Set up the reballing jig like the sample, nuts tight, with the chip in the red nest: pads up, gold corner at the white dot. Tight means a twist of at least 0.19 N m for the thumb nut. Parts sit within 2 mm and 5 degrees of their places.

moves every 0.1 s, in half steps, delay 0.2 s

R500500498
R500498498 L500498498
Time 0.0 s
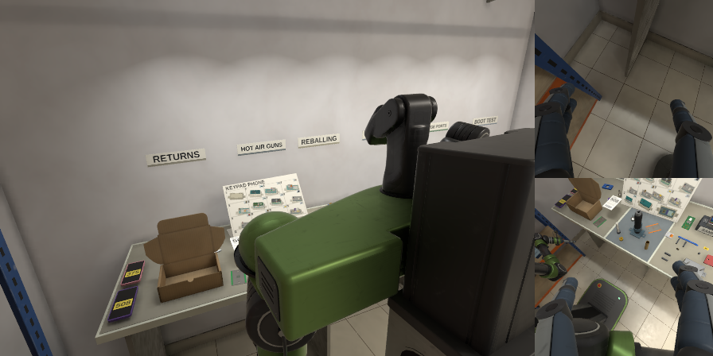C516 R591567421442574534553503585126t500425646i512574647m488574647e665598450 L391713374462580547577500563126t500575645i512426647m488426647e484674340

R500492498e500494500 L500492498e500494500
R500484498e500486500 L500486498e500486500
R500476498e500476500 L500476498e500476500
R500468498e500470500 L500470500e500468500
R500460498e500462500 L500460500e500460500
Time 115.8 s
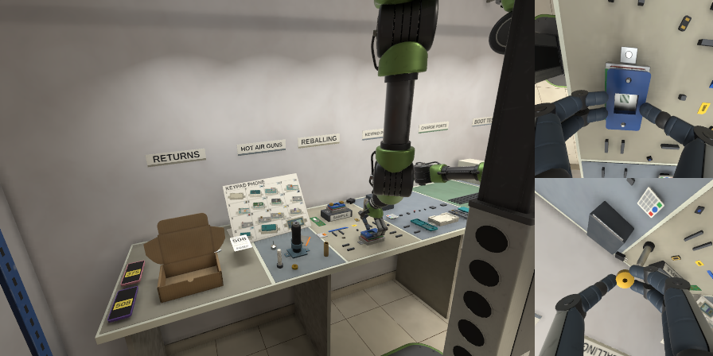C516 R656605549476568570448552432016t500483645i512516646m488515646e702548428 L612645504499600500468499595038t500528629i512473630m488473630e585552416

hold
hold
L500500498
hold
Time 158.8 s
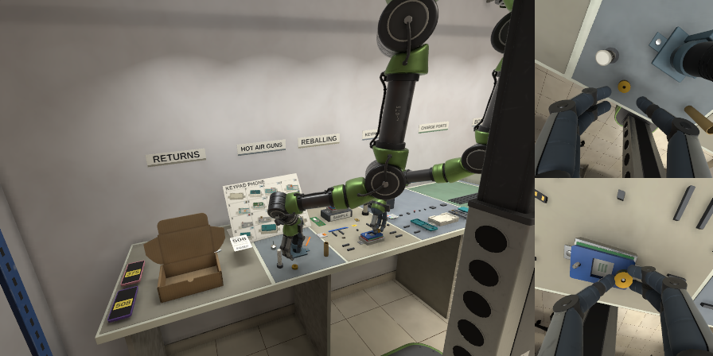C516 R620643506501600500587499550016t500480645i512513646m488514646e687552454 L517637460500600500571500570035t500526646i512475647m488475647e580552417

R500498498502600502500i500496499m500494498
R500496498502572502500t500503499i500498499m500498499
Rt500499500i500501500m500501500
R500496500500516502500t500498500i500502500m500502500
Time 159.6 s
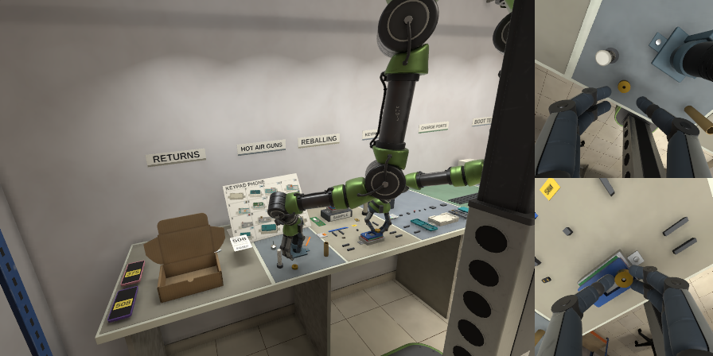C516 R620643506500600500598500478022t500478645i512516646m488517647e693552447 L517637460500600500571500570035t500526646i512475647m488475647e580552417

Rt500501500i500505500m500505500
R504500498500476500500
R504500498500442500500t500499501
R502500500500406500500
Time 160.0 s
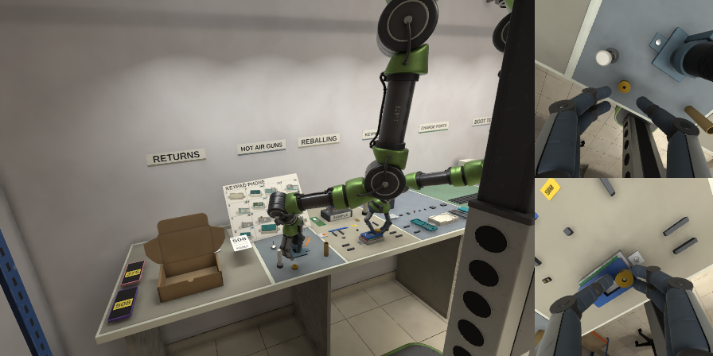C516 R620643506500600500598500480027t500477645i512521647m488522647e693552447 L517637460500600500571500570035t500526646i512475647m488475647e580552417

R500498500500380500500
R500498500500366502500
R500498500500358502500
R500498500498354500500
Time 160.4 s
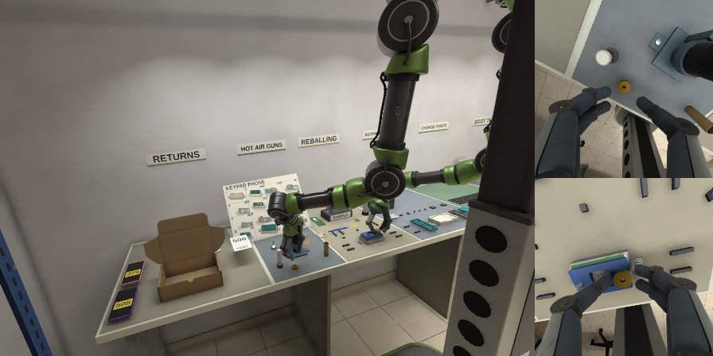C516 R620643506501600500592499539030t500476646i512523647m488523647e687552453 L517637460500600500571500570035t500526646i512475647m488475647e580552417

R500498498498354500500
R502498498498354498500
R502498496498354498500
R502498498500354498500
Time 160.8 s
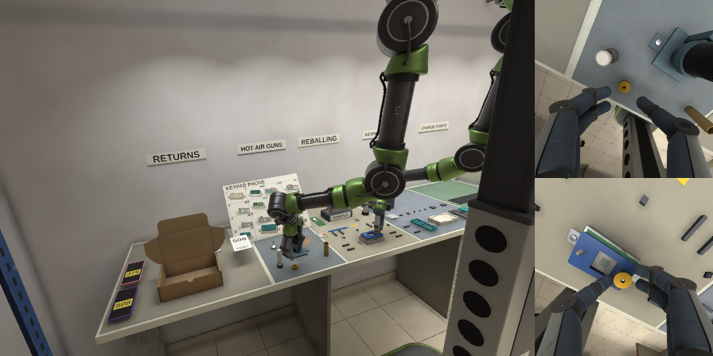C516 R620643507500600501534499594030t500476646i512523647m488523647e678551464 L517637460500600500571500570035t500526646i512475647m488475647e580552417

R500498498500354498500
R500498498500354500500
R502498498498354498500t500499500
R502498496498354498500
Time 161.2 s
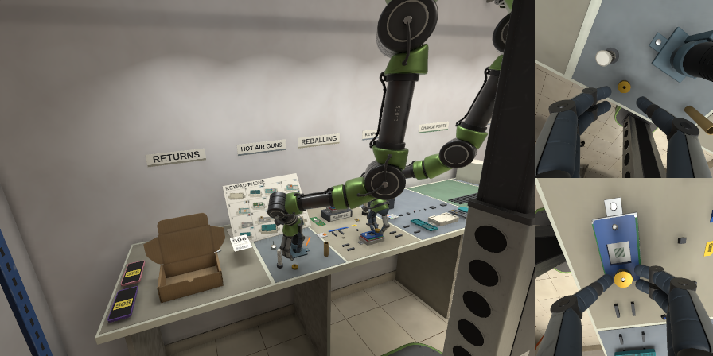C516 R620643507500600501453499588030t500476646i512523647m488523647e669548469 L517637460500600500571500570035t500526646i512475647m488475647e580552417

R502498498500354498500
R502498498500354500500
R502498498500354500500
R502498498502354500500
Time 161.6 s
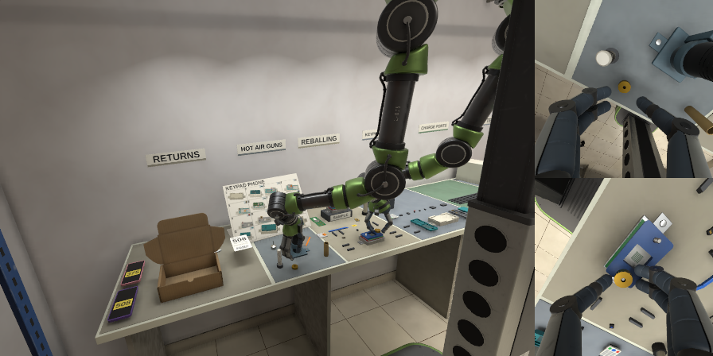C516 R620643506499600500403499525031t500475646i512523647m488523647e666548467 L517637460500600500571500570035t500526646i512475647m488475647e580552417

R504500498502354498500
R504500498502354500500
R504498498502354500500
R504498498502354500500
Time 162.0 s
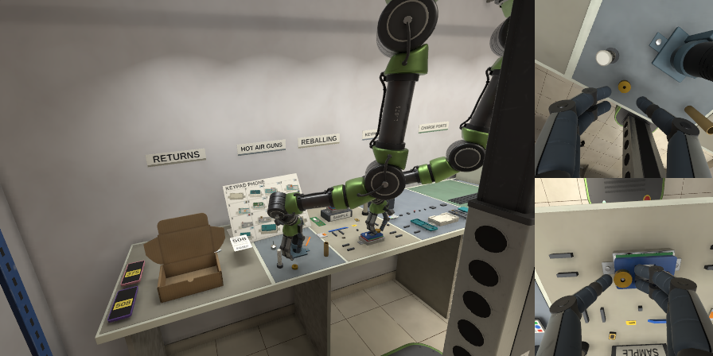C516 R619643506500600499416499446031t500475646i512523647m488523647e673551459 L517637460500600500571500570035t500526646i512475647m488475647e580552417

R504498498502354500500
R504498500502358500500
R504498500502364502500
R504498500502376502500
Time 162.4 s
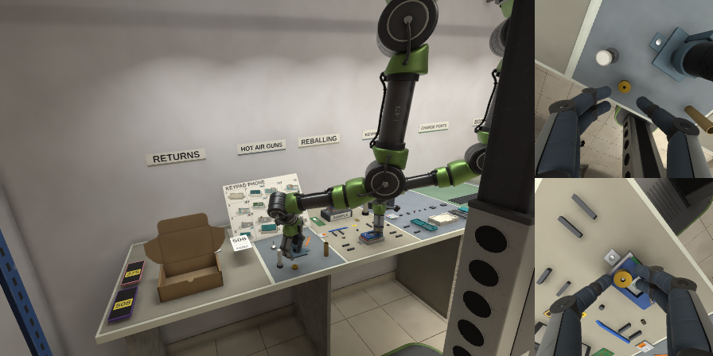C516 R620643506501600499483499401031t500475646i512523647m488523647e686552452 L517637460500600500571500570035t500526646i512475647m488475647e580552417

R502498500500390502500t500502500i500498500m500498500
R502498500500406502500t500505500i500495500m500495500
R502498502500420502500t500505500
R502498502502442502500t500505500i500495500m500495500
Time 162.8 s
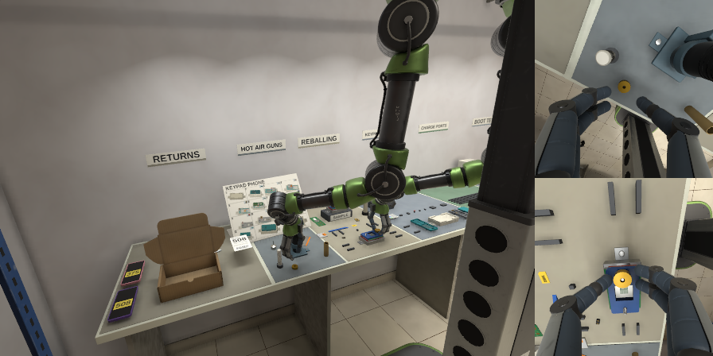C516 R620643506501600499547499412028t500477646i512521647m488522647e694552448 L517637460500600500571500570035t500526646i512475647m488475647e580552417

Rt500501500i500495500m500495500
R502500500502486502500i500495500m500495500
R502500498i500495500m500495500
Ri500495500m500499500
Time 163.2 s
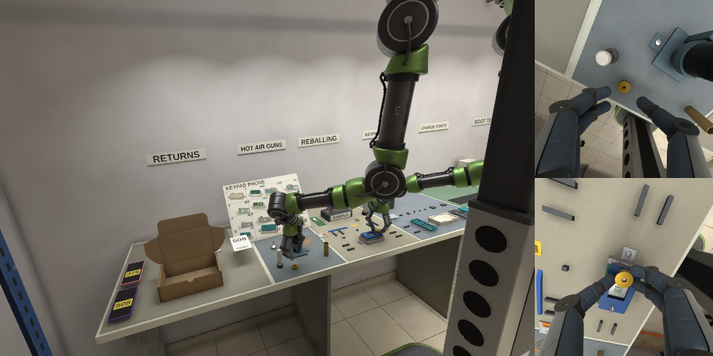C516 R620643506500600500568500427020t500479646i512516647m488516647e695552446 L517637460500600500571500570035t500526646i512475647m488475647e580552417

Rt500505498i500498499m500498499
R500500500500506500500t500511496i500495497m500494497
R500500500500522500500t500518493i500489495m500488495
R502498498500538500500t500518493i500488495m500487495
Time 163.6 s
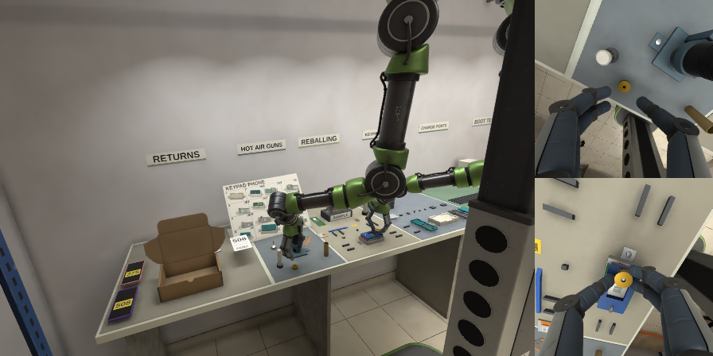C516 R620643506500600500568500426017t500480645i512514647m488515647e695552446 L517637460500600500571500570035t500526646i512475647m488475647e580552417

R502498498500554500500i500488495
R502498496500564500500t500517493i500487495m500486495
R502498498500574500500t500520491i500485494m500484493
R502498498500584500500t500522490i500484493m500482493
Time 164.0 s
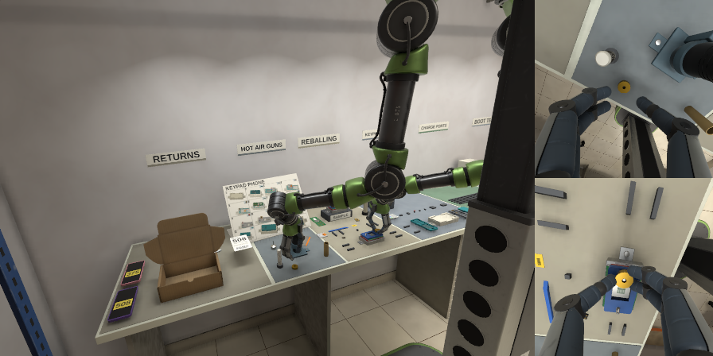C516 R620643507500600500547499412015t500482645i512513646m488514646e694552448 L517637460500600500571500570035t500526646i512475647m488475647e580552417

R500498498500598500500m500483492
R500498498502610500500
R500498498502620500500
R500498498502626500500
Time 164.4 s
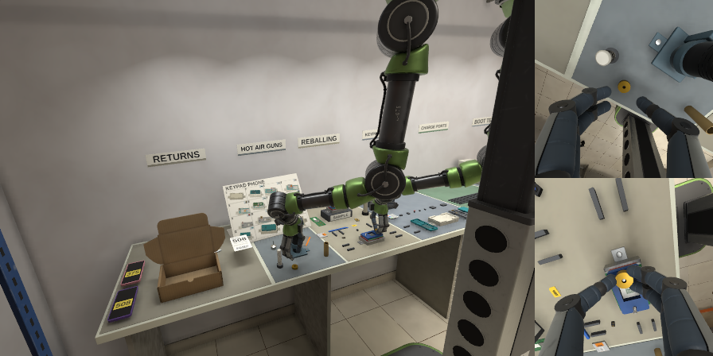C516 R620643506500600499497499400014t500482645i512512646m488514646e689552451 L517637460500600500571500570035t500526646i512475647m488475647e580552417

R500496498500630500500
R500496498500630498500
R500496500500630498500
R500496500500630498500
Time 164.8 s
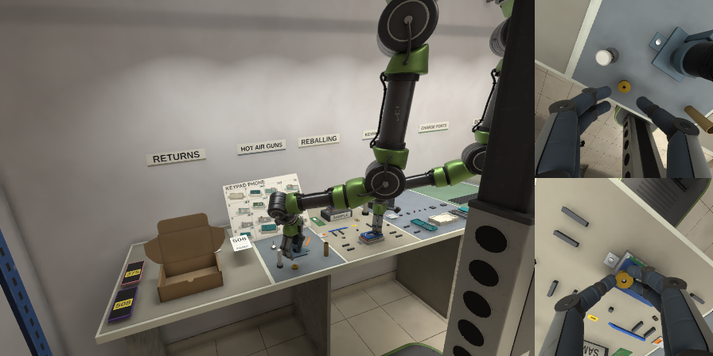C516 R620643506499600500432499427014t500482645i512512646m488514646e678551457 L517637460500600500571500570035t500526646i512475647m488475647e580552417

R500496500500632498500
R500498500498632500500
R500496500498632500500
R500496500498632500500
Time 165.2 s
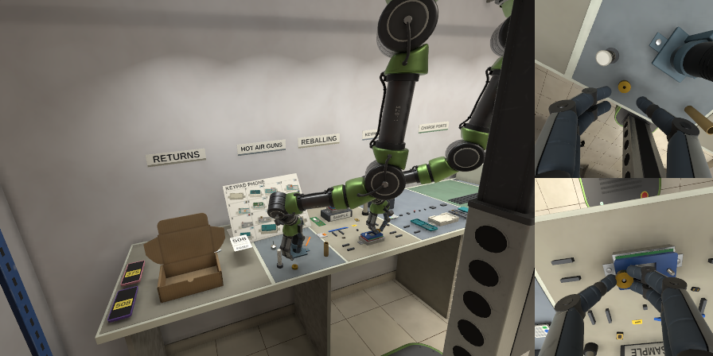C516 R620643506499600501400500491014t500482645i512512646m488514646e669549464 L517637460500600500571500570035t500526646i512475647m488475647e580552417

R500496500498632500500
R502496502498630500500
R502496502498630500500
R502496502498632500500
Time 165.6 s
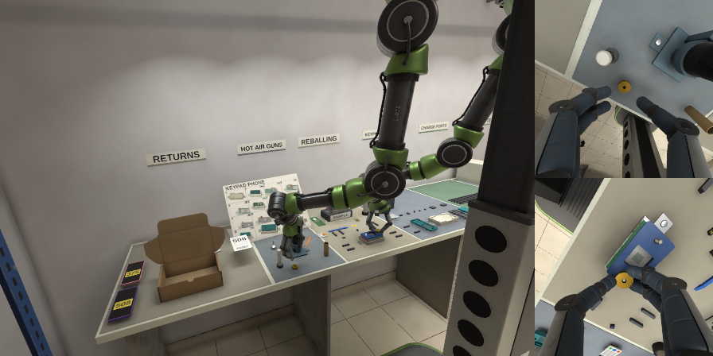C516 R620643506500600501426499567014t500482645i512512646m488514646e666548469 L517637460500600500571500570035t500526646i512475647m488475647e580552417

R502496502498632500500
R502496500498632500500
R504498500498632502500
R504496500500632502500
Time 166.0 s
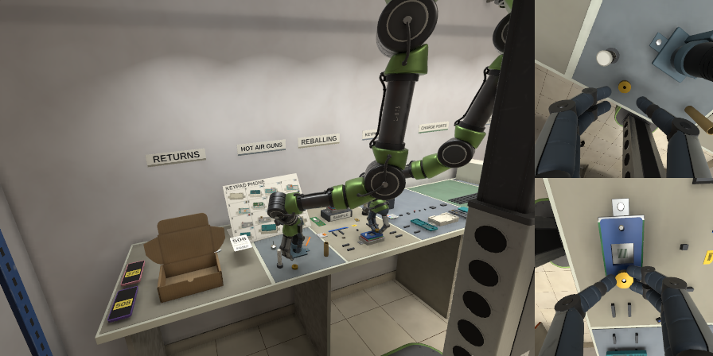C516 R620643506501600501481500598014t500482645i512512646m488514646e671549469 L517637460500600500571500570035t500526646i512475647m488475647e580552417

R504496500500632502500
R504496500500632502500
R504498500498632502500
R506496497498622502500
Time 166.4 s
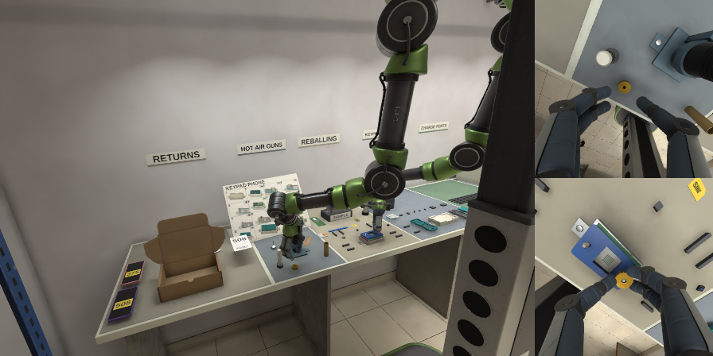C516 R619643506501600501552499585014t500482645i512511646m488514646e680551462 L517637460500600500571500570035t500526646i512475647m488475647e580552417

R506496497498584502500
R506496495500546502500i500487494m500480492
Ri500490495m500478491
hold
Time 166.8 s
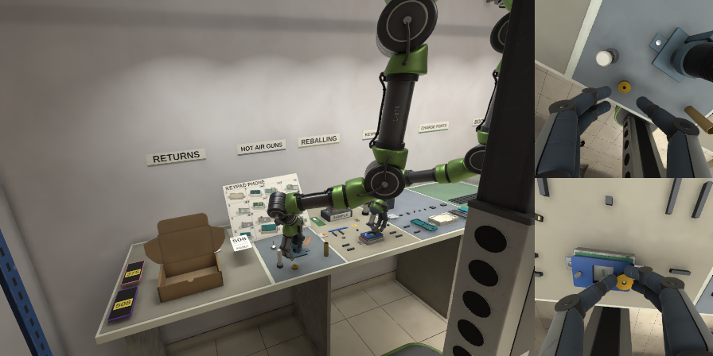C516 R619643507500600500588500547013t500483644i512509645m488516646e686552455 L517637460500600500571500570035t500526646i512475647m488475647e580552417

hold
R507498493500534500500
R505498493500562500500
R505498493500560502500
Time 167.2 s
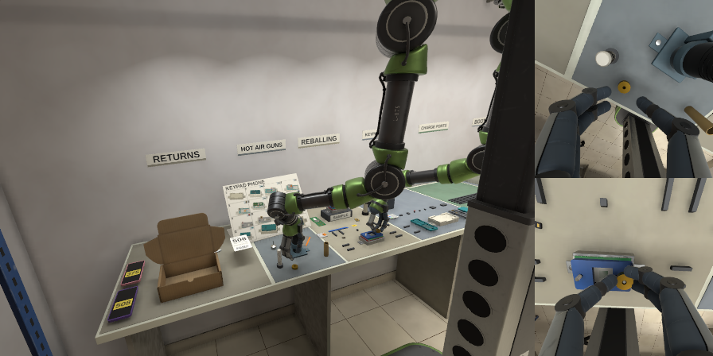C516 R619643507500600500591500542013t500483644i512509645m488516646e686552454 L517637460500600500571500570035t500526646i512475647m488475647e580552417

R505498493500538502500
hold
Ri500493496m500477489
hold
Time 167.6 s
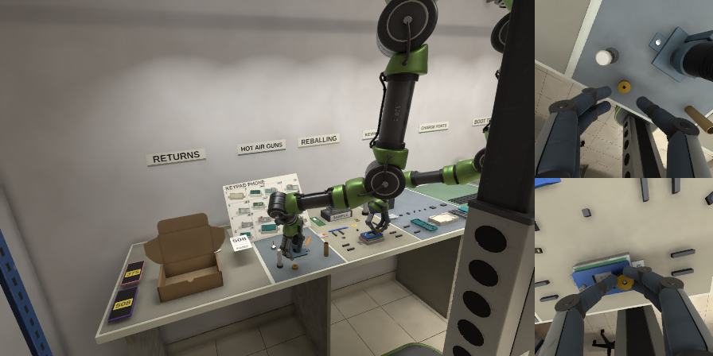C516 R619643507500600500599500517012t500483644i512507644m488516647e689552451 L517637460500600500571500570035t500526646i512475647m488475647e580552417

hold
Rt500511496i500497499m500488496
Rt500499500i500500501m500499500
Rt500498500i500501500m500501500
Rt500497500i500502500m500502500
Rt500497500i500504500m500503500
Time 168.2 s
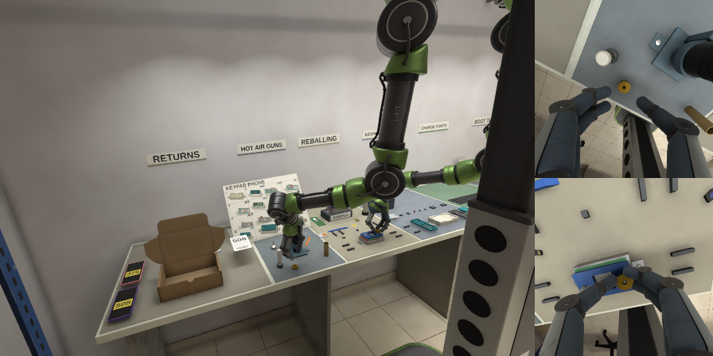C516 R619643507500600501599500517015t500481645i512508645m488518647e689552450 L517637460500600500571500570035t500526646i512475647m488475647e580552417

Rt500494500i500512500m500506499
Rt500493500i500515501
Rt500496501i500516502m500504500
Rt500500501i500508501m500502500
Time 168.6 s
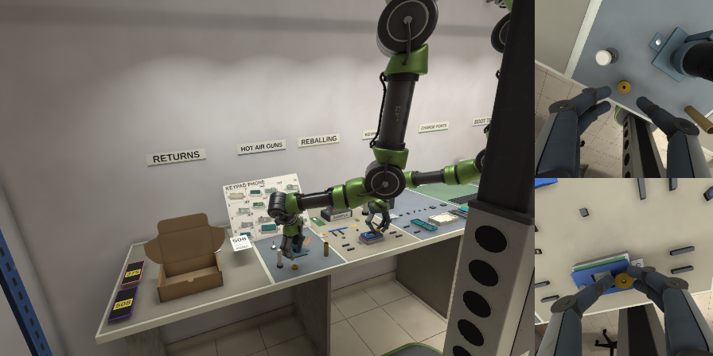C516 R620643506500600500599500517027t500475645i512517645m488522646e690552450 L517637460500600500571500570035t500526646i512475647m488475647e580552417

Ri500502501
Rt500501500
hold
hold
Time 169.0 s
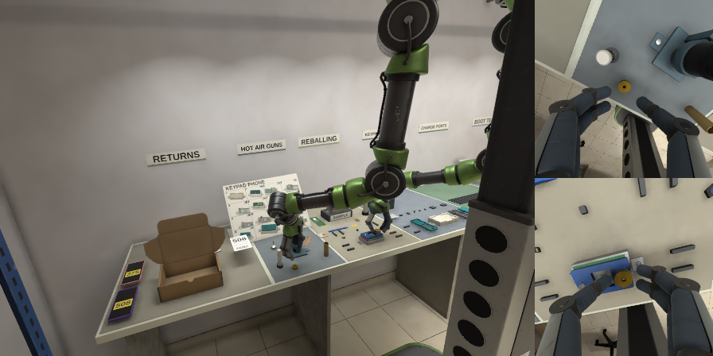C516 R620643506500600500599500516032t500475646i512525646m488524646e690552450 L517637460500600500571500570035t500526646i512475647m488475647e580552417

hold
L502508498
L504520500502498500500
L504538500
L506550499
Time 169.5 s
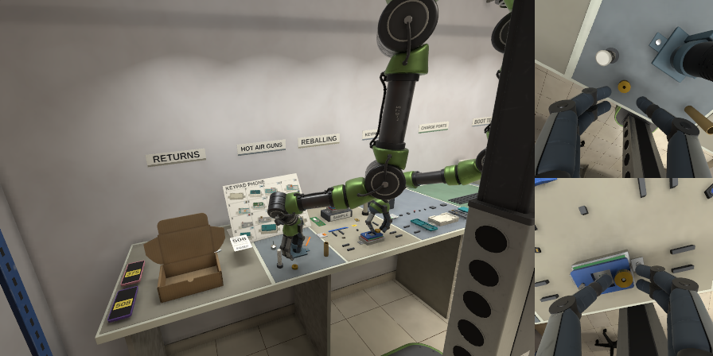C516 R620643506500600500599500516032t500475645i512524646m488524646e690552450 L517638460500600500571500570035t500526646i512475647m488475647e579552417

L504554500
L504548500
L502538500
L502526500
